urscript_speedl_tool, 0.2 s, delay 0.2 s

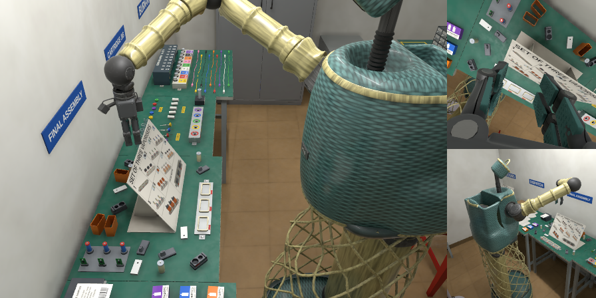R -302 671 968, 1 100 0, -26 0 97, 50. Base. Camera 1104, 0 60 80, 100 0 0

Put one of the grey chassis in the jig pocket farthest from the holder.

speedl(in_tool([0.114, 0.096, 0.185, 0.00, 0.00, -0.27]), a=5)
rq_move(142)
set_base([0.000, 0.000, 0.00])
